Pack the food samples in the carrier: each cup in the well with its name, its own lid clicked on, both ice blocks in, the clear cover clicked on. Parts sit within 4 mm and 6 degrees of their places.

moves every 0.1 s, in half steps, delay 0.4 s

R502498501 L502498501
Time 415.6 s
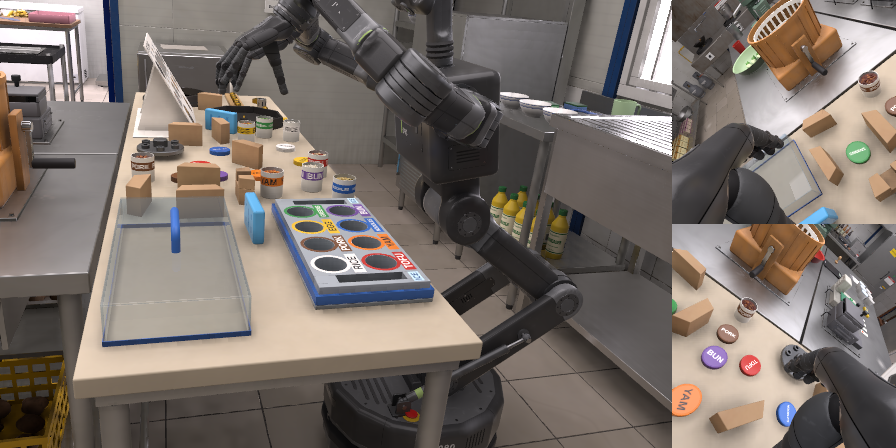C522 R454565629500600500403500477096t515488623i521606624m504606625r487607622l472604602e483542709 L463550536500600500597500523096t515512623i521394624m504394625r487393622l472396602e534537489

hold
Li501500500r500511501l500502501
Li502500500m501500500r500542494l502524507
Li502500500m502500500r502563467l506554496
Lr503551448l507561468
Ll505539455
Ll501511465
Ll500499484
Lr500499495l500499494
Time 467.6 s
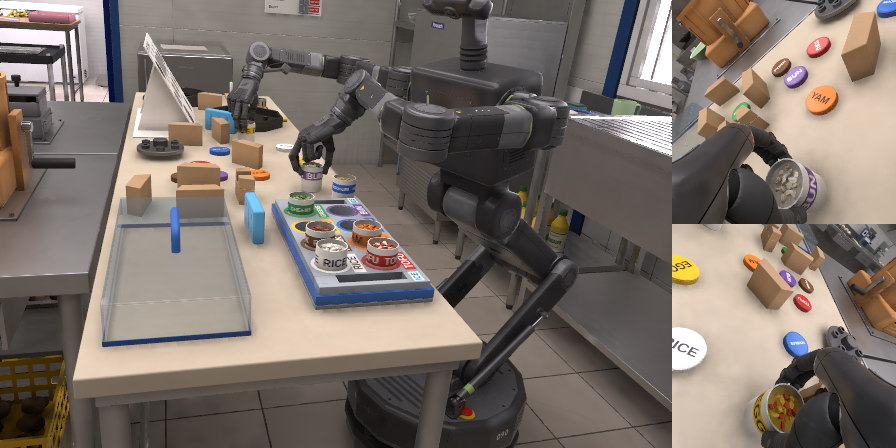C522 R437604689500600500472500404044t515516624i524575625m506576626r490540562l479540556e516562729 L492604589500600500597500523044t515484624i524424626m506425625r490460562l479461556e546561520

R527428426500506500500 L545432434500490500500e546436452
R533456402500508500500r500501498l500501498 L558460413500490500500e563456434
R536478392500508500500 L565480406500490500500t503473494r499499499l500499499e576468427
R536492388500508500500 L567492402500488500500e586478426
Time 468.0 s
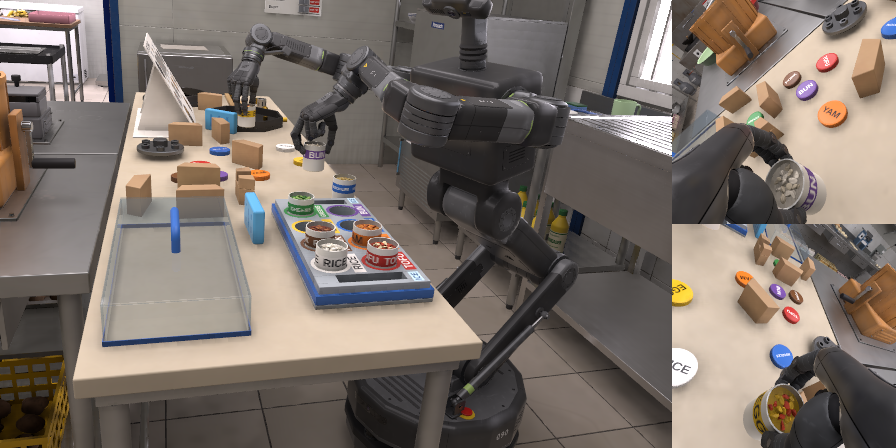C522 R437588688500600500471500404044t515516625i524575626m506576626r490540559l479540553e513561728 L493588588500600500597500523044t515484624i524425626m507425625r490460559l479461553e547552520

R538496389500508500500r500502499 L567496402499488497500
R537498390500508500500 L568498400499488497500m499513496r500499499l500499499
R538496389498508499500 L568498400498488499500
R538496389498508499500 L566496404500488500500
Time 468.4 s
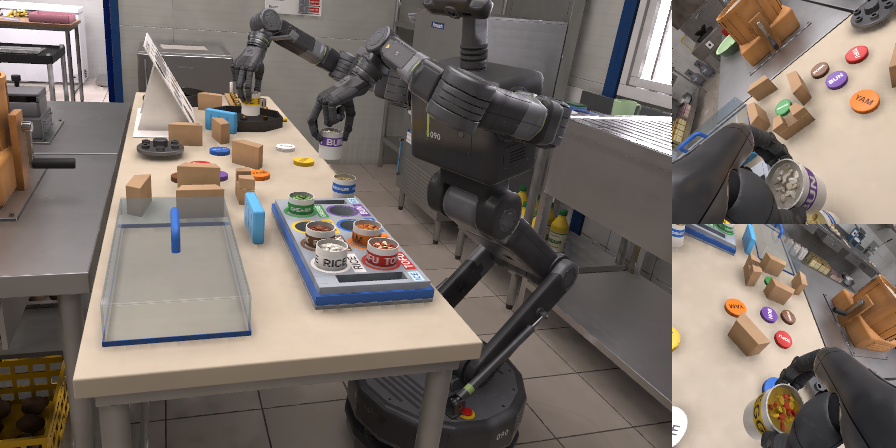C522 R443578670500600500466500406044t515516625i524575626m506576626r490541557l478541551e510561727 L503578571500600500595500530044t515484625i524425626m507425625r490459557l479460552e560542507

R538496389500508500500 L568498405500490500500e613516455
R536498392499508502500 L566498404500490500500
R537496390497508501500 L567498402498488499500
R539498391498508499500e435484435 L567498402499488497500
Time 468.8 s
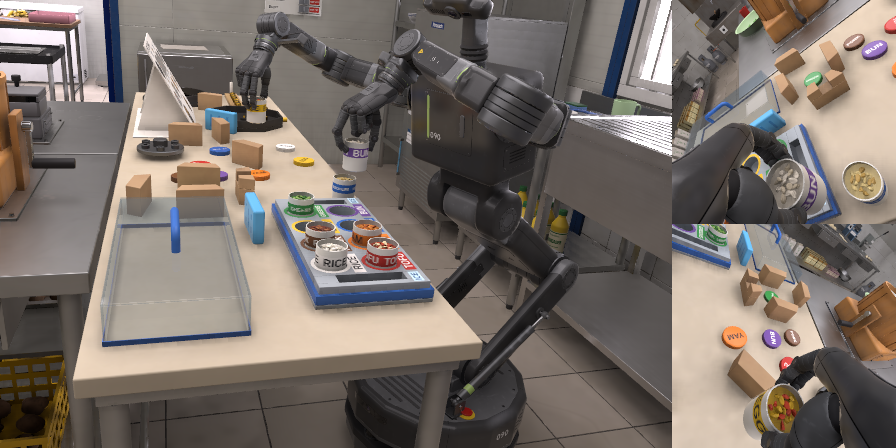C522 R450578646500600500461501408044t515516625i524575626m506576626r490543556l478541551e504559723 L517578551500600500592500539044t515484625i524424626m506425625r490458556l478458551e580544492

R538496389500508500500e435480426 L567496402500488500500
R537494390499508502500 L567498402500488500500
R538496389499508502500 L569496403500488500500
R538498389500510500500 L565496406498490499500
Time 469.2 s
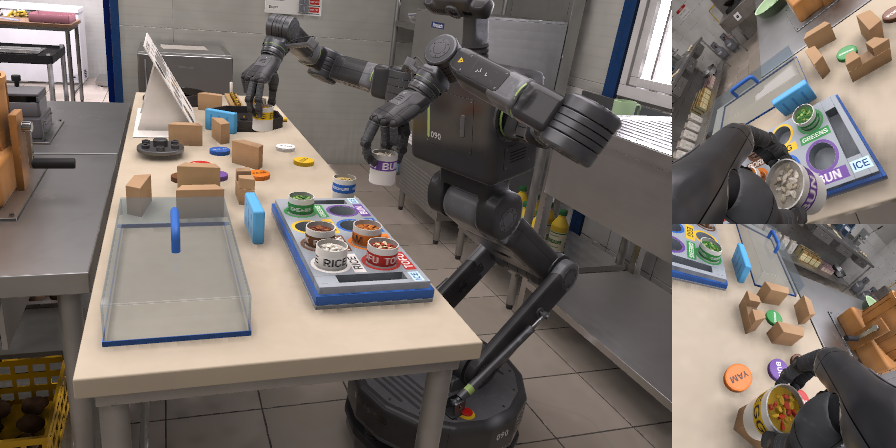C522 R458578623500600500455500410044t515516625i524575626m506576626r490543556l478541551e492557713 L531578530500600500589500546044t515484625i524424626m506425625r490458556l478458551e605548484

R537498390500510500500 L560498414498490499500
R536498392500508500500e462472390 L548498433500492500500
R536498392499508502500 L535498453500494500500
R536496392497508501500 L519496474
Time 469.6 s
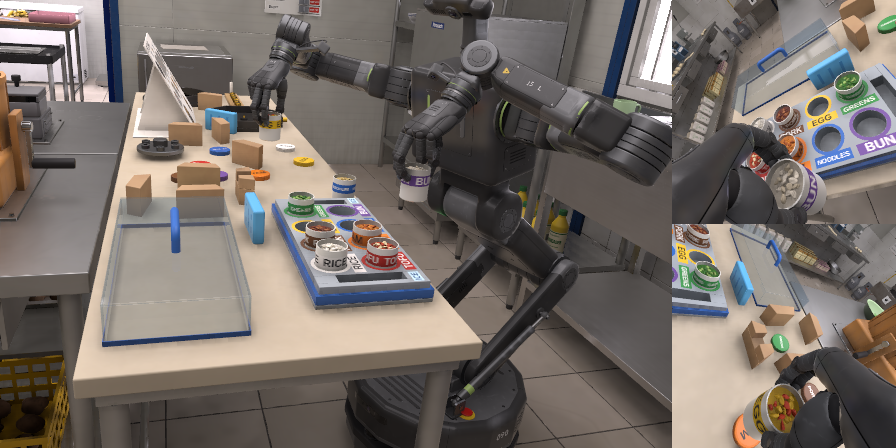C522 R465578600500600500450500413044t515516625i524575626m506576626r490543556l478541551e479553696 L544578510500600500585500553044t515484625i524424626m506425625r490458556l478458551e631554484

R536496392498508499500
R536498392500508500500
R536498392499508502500e508480381
R535496394499508502500e517480384
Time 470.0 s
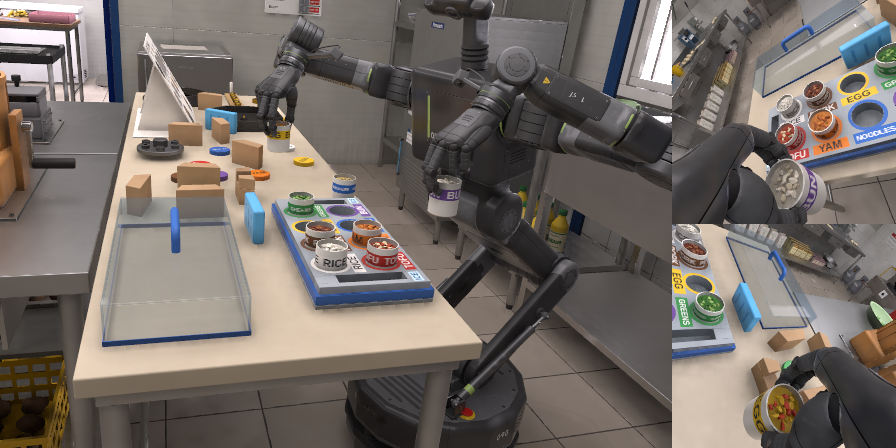C522 R473578576500600501445501417044t515516625i524575626m506576626r490543556l478541551e470548672 L554579495500600500581500558044t515484625i524424626m506425625r490458556l478458551e646557488

R536494392497508501500e525484386
R536496392497508501500e534486387
R536498392499508502500
R536498392499508502500
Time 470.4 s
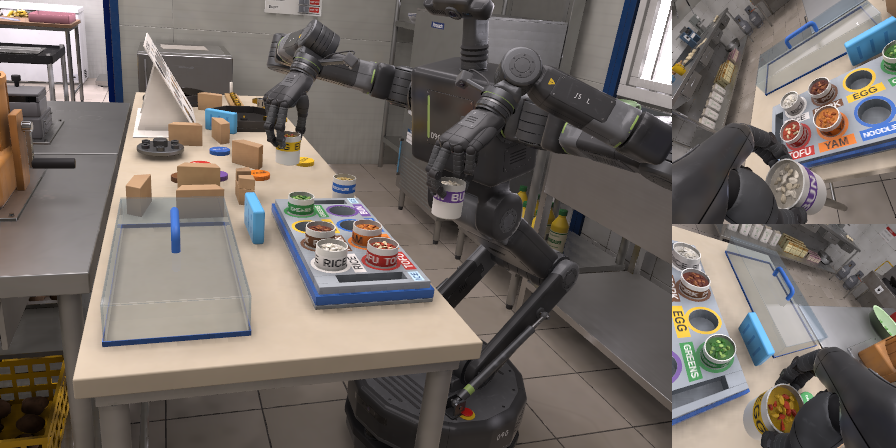C522 R480578553500600501440501420044t515516625i524575626m506576626r490543556l478541551e469545646 L555578493501600500581500558044t515484625i524424626m506425625r490458556l478458551e647557489

R534504396497508501500
R529518404497508501500
R524534422497508501500
R514544453e532518454
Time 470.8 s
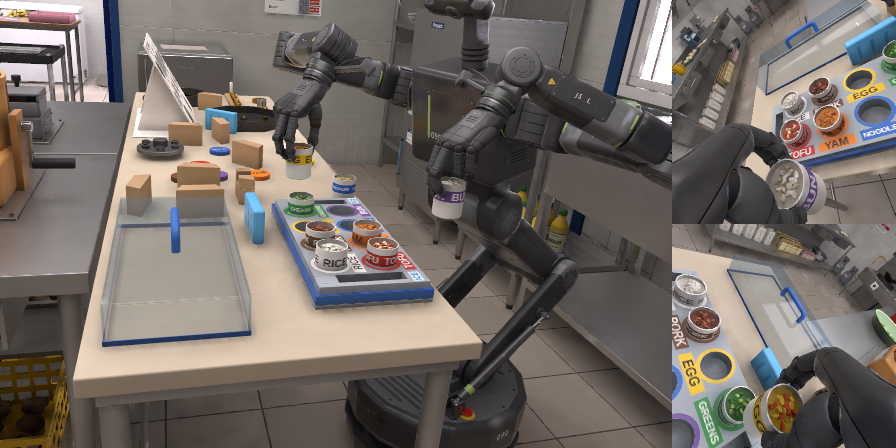C522 R487578529500600501435500424044t515516625i524575626m506576626r490543556l478541551e477541622 L555578493501600500581500558044t515484625i524424626m506425625r490458556l478458551e647557489

R504542484
R497524501
hold
R500498504500502500500 Lt501473493r500499500
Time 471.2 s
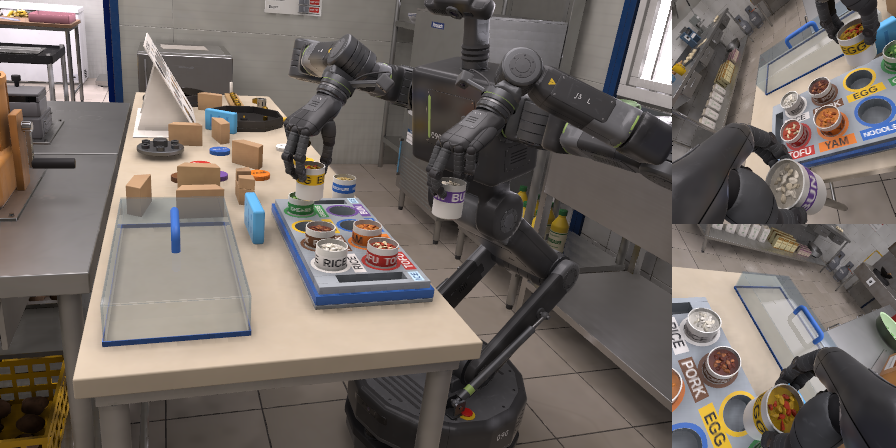C522 R494582509500600500431500428044t515516625i524575626m506576626r490543556l478541551e488544603 L555578493501600500581500558044t515484625i524424626m506425625r490458556l478458551e647557489

hold
R501498503500500500500
hold
hold
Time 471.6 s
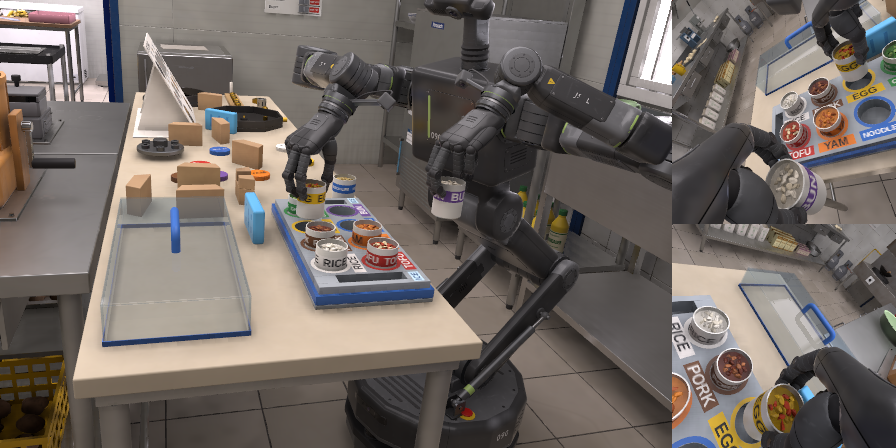C522 R494588506500600499431499428044t515516625i524575626m506576626r490543556l478541551e489546601 L555578493501600500581500558044t515484625i524424626m506425625r490458556l478458551e647557489

L499496506
L499496506
Rt503527494i498486497
hold
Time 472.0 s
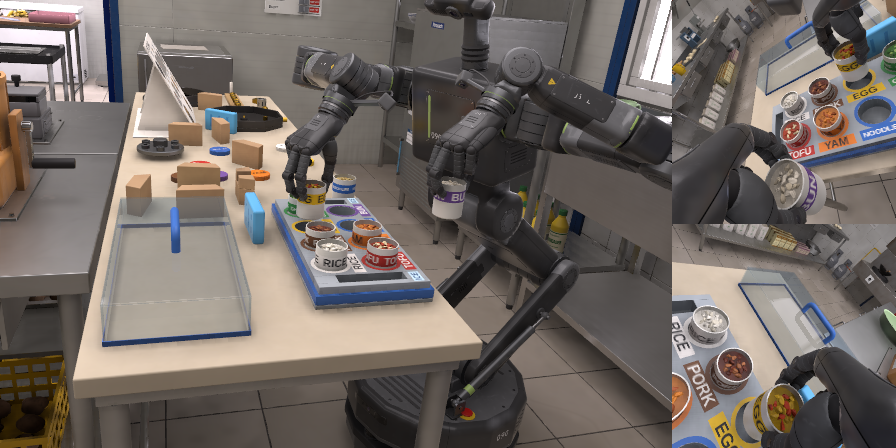C522 R495589506500600500430500428044t515516625i524575626m506576626r490543556l478541551e489546601 L555578493501600500581500558044t515484624i524424626m506425625r490457556l478458551e647557489

hold
R500508504
R500520504
R500530504
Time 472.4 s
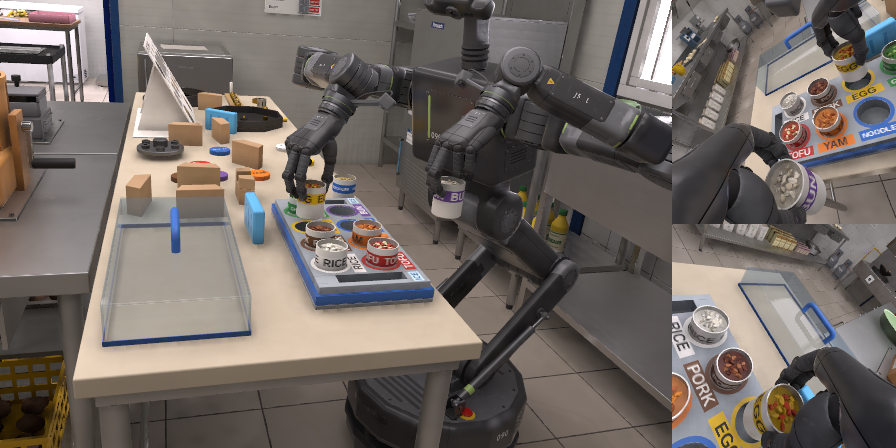C522 R495589506500600500430500428044t516516625i524575626m506575626r490543556l478541551e489546601 L555578494501600500581500558044t515484624i524424626m506425625r490457556l478458551e647557489

R501528503
R501528503
R501528503
R501526503
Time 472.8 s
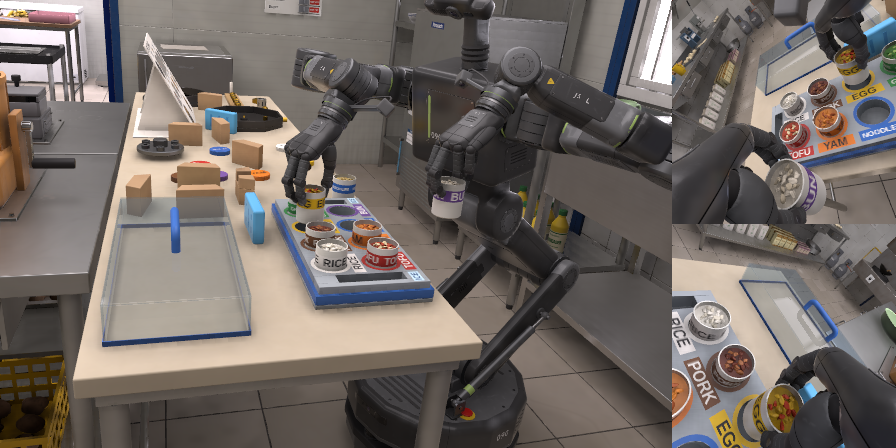C522 R494592506500600500430500428044t516516625i524575626m506575626r490543556l478541551e489547601 L555578494501600500581500558044t515484624i524424626m506425625r490457556l478458551e647557489

R501524503
R501514503
hold
hold
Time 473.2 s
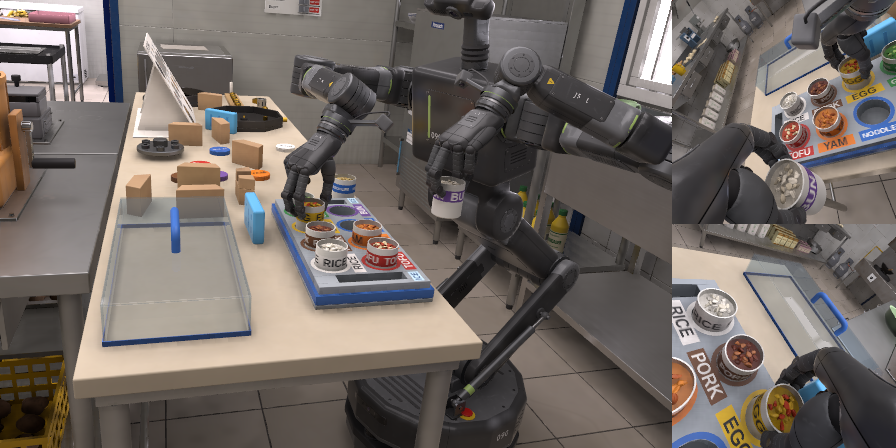C522 R494599506500600500430500428044t516516625i524575626m506575626r490543556l478541551e488551601 L555578494501600500581500558044t515484624i524424626m506425625r490457556l478458551e647557489

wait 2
R499496506
Rt501527494m501487496
hold
R498496504
hold
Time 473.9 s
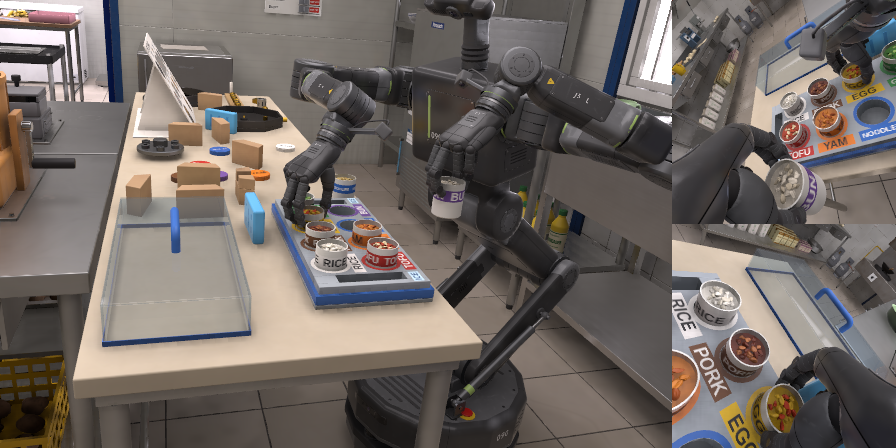C522 R495602506500600500430500428044t516516625i524575626m506575626r490543556l478541551e488553601 L555578494501600500581500558044t515484624i524424626m506425625r490457556l478458551e647557489

hold
R501498503t501521496i498490498m500490497 Lt503473494i498515497
R501500503t500507499i499497499m500497499
Rt500499500i500501500m500501500
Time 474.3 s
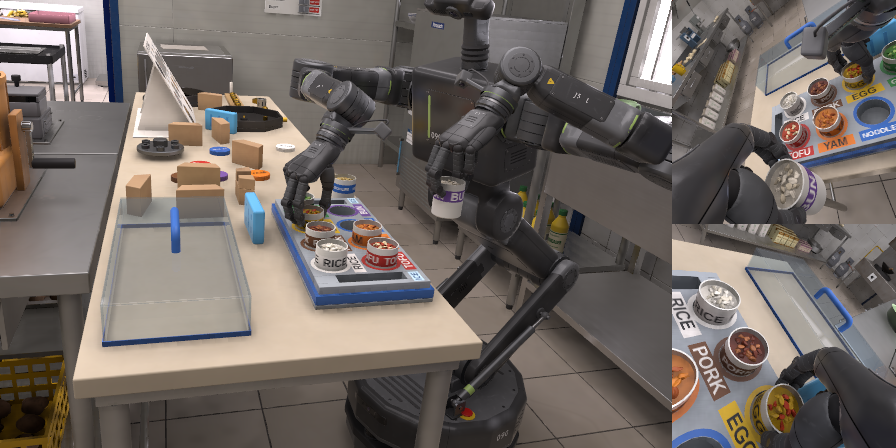C522 R494602507500600500430500428044t516516625i524575625m507575626r490543556l478541551e488553601 L555578494501600500581500558044t515484624i524424626m506425625r490457556l478458551e647557489

R500494504t500499500i500501500m500501500
R501472507t500498500i500502500m500502500
R500446516500496500500t500498500i500502500m500502500e496466512 L497496505
R498434545500490500500t500495500i500506500m500505500r500499501l500499501 L482496520500504500500
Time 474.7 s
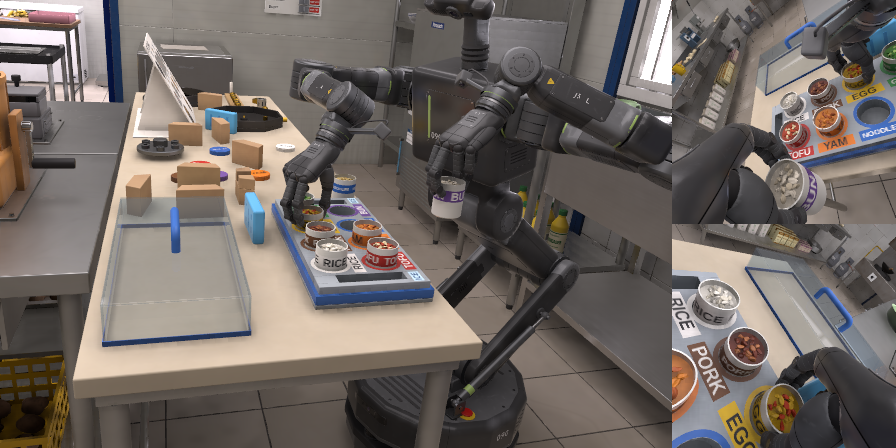C522 R494602507500600500430500428046t516515625i524575625m507576626r490543556l478541551e488554601 L555578494501600500581500558044t515484624i524424626m506425625r490457556l478458551e647557489

R495438577500484500500t500492500i500510500m500509500r500499502l501498503 L462496536500510500500
R490458602500480500500t499494500i500508500m499507500r500498506l501498505 L441496554500518500500
R489478612501478498500t499497500r500499504 L426496565500522500500
R491492618501478498500e451502608 L421498571500522500500
